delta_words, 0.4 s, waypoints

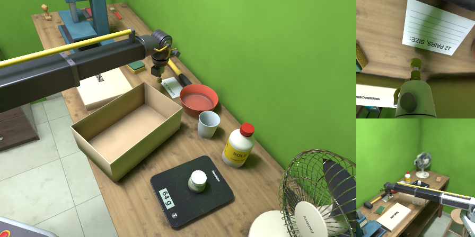R -21 654 794, 0 100 0, 85 0 -53, 40. Camera 689, 7 74 66, 100 -9 0

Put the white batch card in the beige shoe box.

R right 55 down 11 away 6
